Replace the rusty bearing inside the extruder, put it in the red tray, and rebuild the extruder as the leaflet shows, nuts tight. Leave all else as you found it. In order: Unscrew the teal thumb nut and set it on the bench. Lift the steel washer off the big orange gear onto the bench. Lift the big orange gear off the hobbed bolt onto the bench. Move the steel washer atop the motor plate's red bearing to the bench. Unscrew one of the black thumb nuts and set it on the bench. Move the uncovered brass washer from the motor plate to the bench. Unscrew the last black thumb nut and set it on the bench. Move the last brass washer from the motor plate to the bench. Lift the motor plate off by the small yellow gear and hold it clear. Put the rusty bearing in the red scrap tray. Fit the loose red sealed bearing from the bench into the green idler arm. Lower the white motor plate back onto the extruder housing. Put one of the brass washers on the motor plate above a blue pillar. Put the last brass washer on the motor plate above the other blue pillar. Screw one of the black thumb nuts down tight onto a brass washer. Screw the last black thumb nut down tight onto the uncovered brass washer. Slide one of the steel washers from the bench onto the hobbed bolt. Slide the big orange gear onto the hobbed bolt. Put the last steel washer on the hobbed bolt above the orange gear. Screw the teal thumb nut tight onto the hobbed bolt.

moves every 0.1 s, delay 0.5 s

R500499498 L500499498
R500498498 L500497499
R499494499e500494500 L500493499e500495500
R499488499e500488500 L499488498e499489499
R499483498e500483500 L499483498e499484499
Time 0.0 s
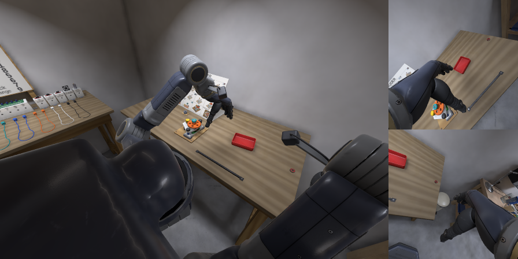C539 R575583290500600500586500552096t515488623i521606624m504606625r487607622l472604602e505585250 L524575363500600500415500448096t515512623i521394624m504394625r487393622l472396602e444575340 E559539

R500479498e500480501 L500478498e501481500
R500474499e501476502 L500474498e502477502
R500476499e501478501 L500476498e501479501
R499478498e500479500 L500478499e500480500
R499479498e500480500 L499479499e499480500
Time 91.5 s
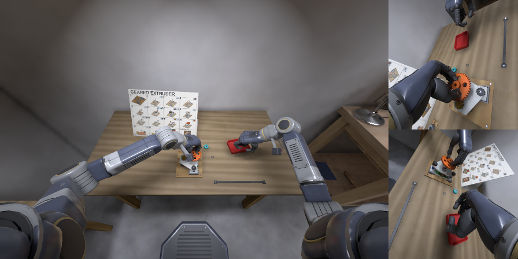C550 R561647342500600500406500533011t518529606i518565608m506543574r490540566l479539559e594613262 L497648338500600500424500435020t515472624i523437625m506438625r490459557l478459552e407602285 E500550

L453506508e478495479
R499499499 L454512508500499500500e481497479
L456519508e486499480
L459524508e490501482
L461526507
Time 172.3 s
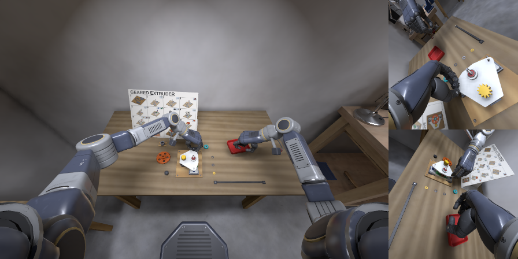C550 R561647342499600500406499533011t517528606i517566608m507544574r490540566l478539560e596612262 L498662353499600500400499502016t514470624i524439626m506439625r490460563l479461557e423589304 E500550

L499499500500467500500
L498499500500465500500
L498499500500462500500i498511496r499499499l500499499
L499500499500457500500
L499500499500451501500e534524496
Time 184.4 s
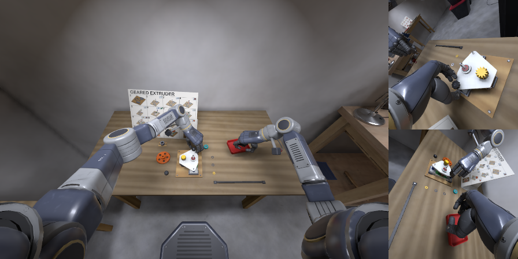C550 R560647342499600500406499533011t517528606i517566608m507544574r490540566l478539560e595612262 L497662353500600500419500558032t515477624i523430625m506430625r490460566l479461559e441587308 E500550

L499499498500499500500i500504500m500504500
L499499498500498500500t500497500i500504500m500504500
Lt500497500i500504500m500504500
L499499498500498499500i500504500m500504500
L499499498500496500500t500502500i501500500m500504500
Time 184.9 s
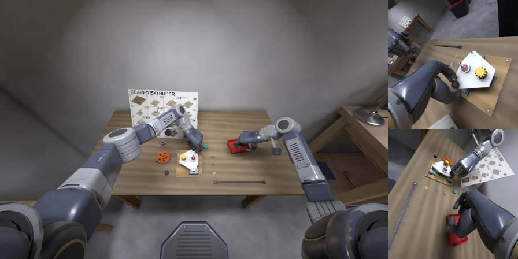C550 R560647342499600500406499533011t517528606i517566608m507544574r490540566l478539560e595612262 L497662353500600500418500558030t515476624i523431625m506431625r490460566l479461559e441587309 E500550

L500498497500491500500t500500501i500501500m501500500
L500498498500476500500t501494499i499502499m500501499e468507491
L499498498500461500500t501491498i499504499m500502499r500500497l500500497
L499498498500457500500
L500498499501459500500t502493498r500500497e466505484
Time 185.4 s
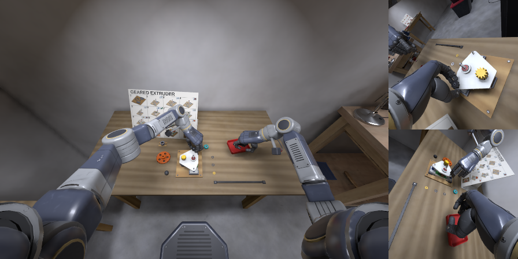C550 R561647342499600500406499533011t517528606i517566608m507544574r490540566l478539560e595612262 L498662353500600500417500555020t515472624i524436625m506437625r490460566l479461559e440588308 E500550

L501498500501460500500t502492498i499505499m500503499r500500497l501499498
L501498500500462499500t502491498m500504498l501499498e481502489
R500500499 L500499499500463499500i499506498r500500497l500499498e490515485
L500499499500464500500t503489497i499507498m500505498r500500497l500500498e498523482
L499499500500463500500l500500498
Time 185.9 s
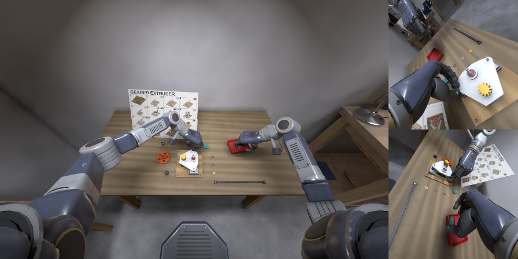C550 R561647342499600500406499533011t517528606i517566608m507544574r490540566l478539560e596612262 L498661352499600500400499507018t514471624i524437625m506438625r490460563l479461557e423593301 E500550

L498499500500461500500r500499498l500499498
L498500500500459500500
L498501499500453500500
L498501498500448501500r499499499l500499499e538518497
L499501498500446501500
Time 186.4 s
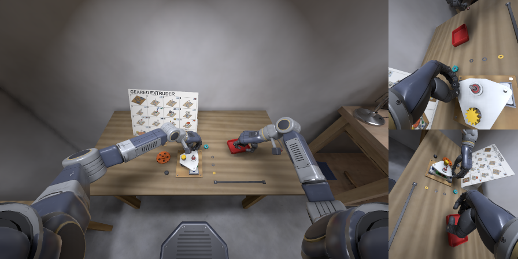C550 R561647342499600500406499533011t517528606i517566608m507544574r490540566l478539560e596612262 L498661353500600500420500440018t514471624i524438625m506439624r490460559l479459554e414598293 E500550

L499501498500445501500e548501514
L499501497499445501500r500499499
L499500497499446501500
L499500497499446501500
L499500497499447501500e554477514
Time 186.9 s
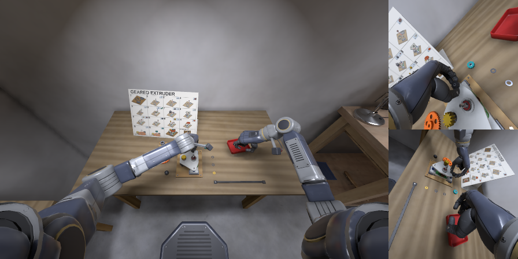C550 R561647342499600500406500533011t517528606i517566608m507544574r490540566l478539560e596612262 L498661353501600500490500400017t514471624i524438625m507439624r490459557l478458552e425611287 E500550

L500500498499452501500
L499500499499457500500
L499500498499469500500
L500500497498485500500
hold
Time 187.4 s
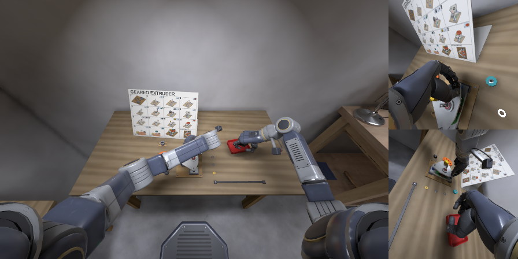C550 R560647342499600500406500533011t517528606i517566608m507544574r490540566l478539560e595612262 L497661353501600501580500440017t514471624i524438625m507439624r490458556l478458551e452608294 E500550

L499500497t504490498r500499500
hold
hold
L500500497499501500500t504491498i499505499m499504499
L500500497499502500500t501497499i500502499m500502499
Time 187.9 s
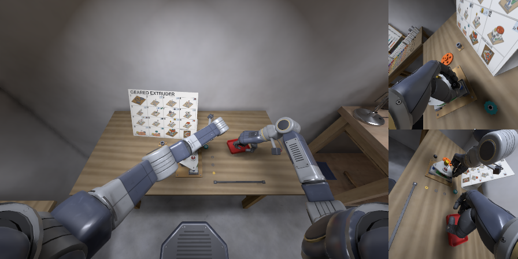C550 R560647342499600500406499533011t517528606i517566608m507544574r490540566l478539560e595612262 L497662353500600501600500501017t514470624i524438625m507439624r490458556l478458551e471597298 E500550

L499500497499504500500t500501500i500499500m500499500
L499500497499509500500t500502500i500498500m501498500
L499498497499522500500t500503500i500497500m500497500
L499497497499536500500t500504500i500496500m500496500
L499497497499544500500i500495500m500495500r500500503l500501501e456521494
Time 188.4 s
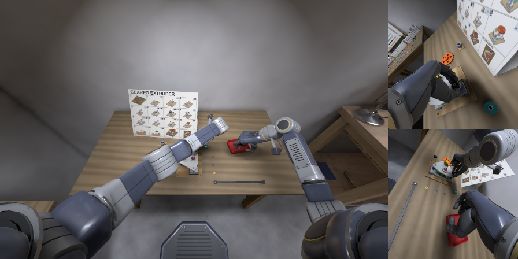C550 R560647342499600500406499533011t517528606i517566608m507544574r490540566l478539560e595612262 L497662353500600501600500501017t514471624i524438625m506438624r490457556l478458551e471597298 E500550

L499499497499548500500t501502500i500496500r500502506l501503503
L499500498500550500500r500501504l501503505
L500499499500550499500r500503504l501501505e453511487
L500499499500550500500r500502504l500500504
L499499500500550500500e456502487
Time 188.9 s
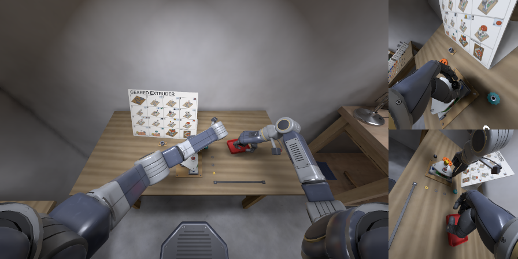C550 R560647342499600500406499533011t517528606i517566608m507544574r490540566l478539560e595612262 L497661353500600501595500467025t514474624i524434625m506435625r490457556l478458551e461604296 E500550

L499499500500549499500m500499500r500500502l500500502
L499498500500549499500r500499501e462489497
L499499500500548500500r500499501
L499499500500545500500e473474513
L500499500500542499500
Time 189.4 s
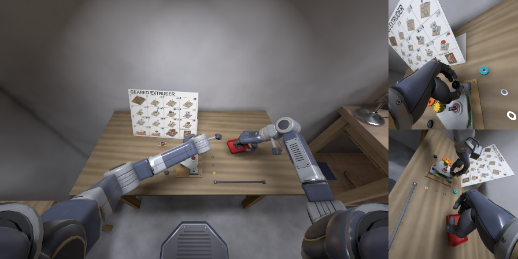C550 R561647342499600500406499533011t517528606i517566608m507544574r490540566l478539560e595612262 L498661353500600500529500404031t515476624i524430625m507431625r490460563l479460557e435611289 E500550

L499498500500539499500
L499498500499536499500
L500498500499536500500
L501498500500537500500
L501499499500539499500
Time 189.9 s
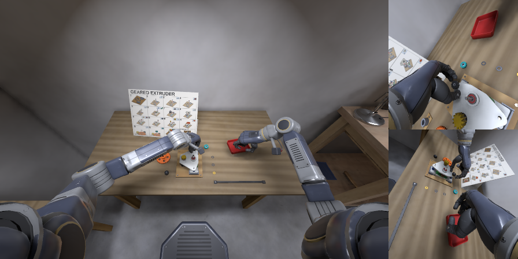C550 R561647342499600500406499533011t517528606i517566608m507544574r490540566l478539560e596612262 L498661352499600500441499419031t515476624i524430625m507430625r490460566l479460559e416604289 E500550

L499501499500544499500
L498503500501545499500
L499501500501529499500
L500500498500510500500
hold
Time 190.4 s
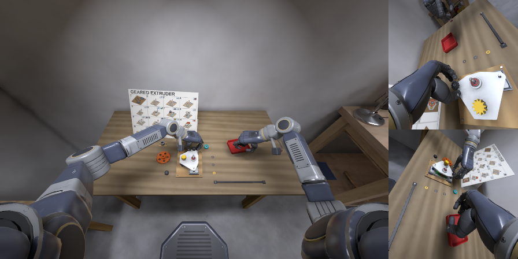C550 R561647342499600500406500533011t517528606i517566608m507544574r490540566l478539560e596612262 L498661352499600500403499477031t515476624i524430625m507430625r490460566l479460559e417595297 E500550

hold
hold
hold
L499500500
hold
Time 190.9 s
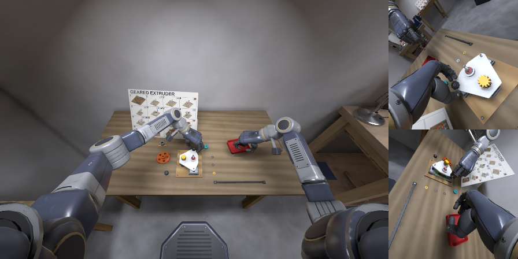C550 R560647342499600500406499533011t517528606i517566608m507544574r490540566l478539560e595612262 L498662352500600500406500535031t515476624i524430625m507430625r490460566l479460559e431592304 E500550

hold
hold
Lt500496500i500505500m500504500
hold
L499499499500499500500t500496500i500505500m500504500
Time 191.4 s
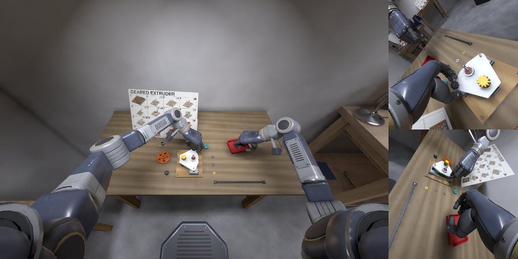C550 R561647342499600500406499533011t517528606i517566608m507544574r490540566l478539560e596612262 L497662353500600500406500534031t515476624i524430625m507430625r490460566l479460559e431592304 E500550

L499499499500498500500t500496500i500505500m500504500
Li500505500m500504500
L499499498500498500500t500501500i500501500m500504500
L500499498500495500500t500499500i499502500m499500500e495499499
L500499498500491500500t501493498i499503499m500501499r500500499l500500499e490500497
L500499499501476500500t501488497i499506498m500502499r500500497l500500497
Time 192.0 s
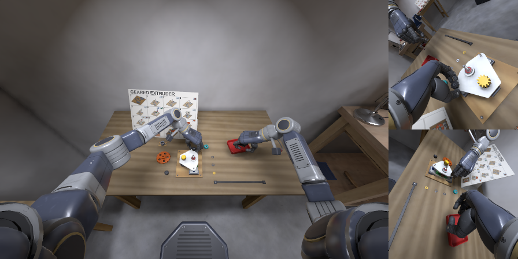C550 R561647342499600500406499533011t517528606i517566608m507544574r490540566l478539560e595612262 L497662353500600500406500533022t515472624i524436625m507434625r490460566l479460559e431592304 E500550

L500498499501461500500t502488497m500505498l501500497
L500497499500457500500i499506498r500500497e470506483
L500498499500459499500r500500497l501499498e481509484
L500499500500460499500l500500498e492522477
L500499501500461500500r500500497l500500498e500525478
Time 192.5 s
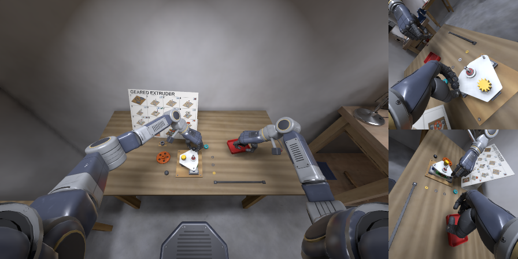C550 R560647342499600500406499533011t517528606i517566608m507544574r490540566l478539560e595612262 L498662352499600500402499521019t514471624i524438626m506436625r490460565l478460559e428592303 E500550

L499499501500461500500l500500498
L498499501500459500500r500499497l500499498
L498499500500456500500
L498499500500453501500
L498500499500451501500t503489497r499499499l500499498e535513500
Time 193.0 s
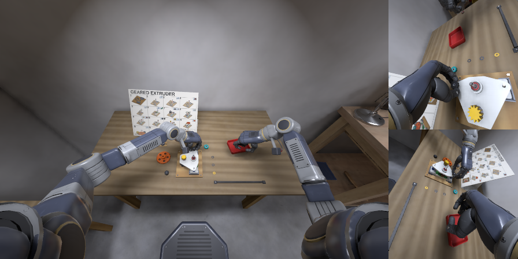C550 R561647342499600500406499533011t517528606i517566608m507544574r490540566l478539560e596612262 L498662353500600500416500446018t514471624i524439625m506437625r490460561l479460555e415600292 E500550

L499500498500450501500
L499500498500449501500e542498515
L499500498500449501500r500499499
L499500498500449501500
L499500497499450501500
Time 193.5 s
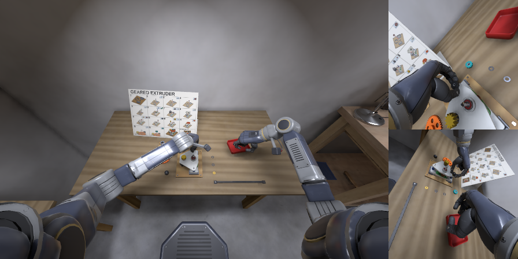C550 R561647342499600500406499533011t517528606i517566608m507544574r490540566l478539560e596612262 L498661353501600499482499402018t514471624i524439625m506437625r490459557l479459552e424613284 E500550

L499499497499450501500e549477517
L499499498499453501500
L499499500500457500500
L499499500500463500500
L499499498500479500500
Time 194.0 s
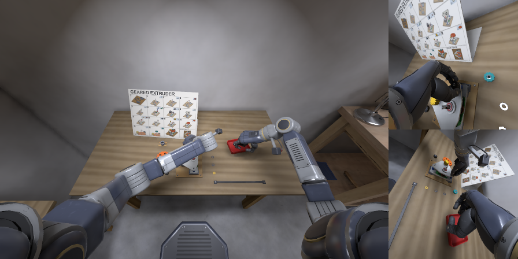C550 R560647342499600500406500533011t517528606i517566608m507544574r490540566l478539560e595612262 L497662353501600501570500429017t514470624i524439625m506437625r490458556l478458551e446612290 E500550

L499499498500494500500
hold
hold
hold
hold
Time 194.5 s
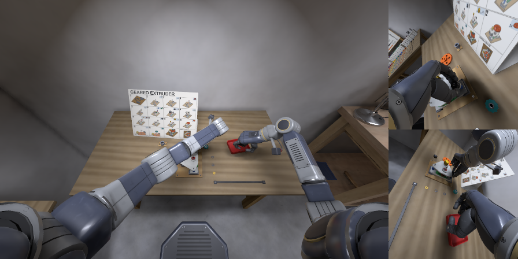C550 R560647342499600500406499533011t517528606i517566608m507544574r490540566l478539560e595612262 L497662353500600500600500499017t515470624i524439625m506437625r490457556l478458551e470599297 E500550

hold
L498499498
hold
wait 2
L499499498500501500500t501495499i499503499m500502499
L499499498500502500500t500501500i500499500m500499500
